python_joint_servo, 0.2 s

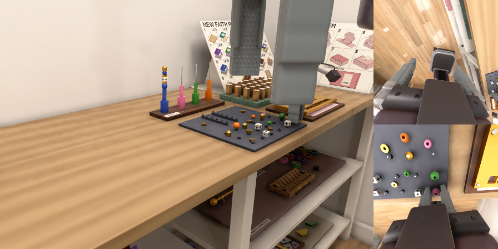R joints 68 58 35 115 0 -28 -23, 133 -373 21, 0 0 -100, -71 -70 0, 25. L joints 1 26 26 91 0 38 -1, 470 198 254, 0 0 -100, 0 -100 0, 94. Torso joints 842. Base. Camera 576 457 303, -15 -93 -33, -99 15 3
right.servo_j([1.191, 1.006, 0.607, 2.010, 0.004, -0.484, -0.403])
right.gripper.move(0.025)
left.servo_j([0.024, 0.456, 0.445, 1.581, 0.000, 0.660, -0.024])
left.gripper.move(0.094)
torso.move(0.842)
base.move(0.000, 0.000, 0.000)

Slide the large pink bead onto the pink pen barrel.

right.servo_j([1.192, 1.006, 0.606, 2.010, 0.006, -0.480, -0.404])
right.gripper.move(0.014)
